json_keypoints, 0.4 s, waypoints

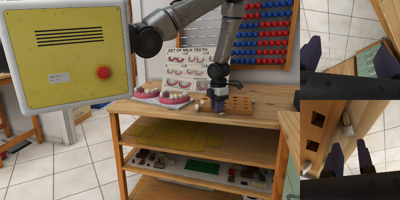R 89 -584 823, 0 0 -100, -99 10 0, 27. L 449 15 1140, 0 0 -100, 0 -100 0, 94. Base. Camera -672 18 1196, 89 -32 -32, -36 -93 -6
{"right": {"points": [88.1, -584.1, 943.5, 111.8, -586.3, 823.5, 65.2, -581.4, 823.4]}, "left": {"points": [448.7, 15.5, 1260.4, 448.7, -41.5, 1140.4, 448.6, 72.5, 1140.4]}, "base": [0.0, 0.0, 0.000]}

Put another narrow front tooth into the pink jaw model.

{"right": {"points": [87.1, -583.6, 914.9, 110.4, -585.9, 794.9, 63.8, -581.3, 794.9]}, "left": {"points": [448.6, 15.4, 1260.3, 448.6, -41.7, 1140.3, 448.5, 72.3, 1140.3]}}
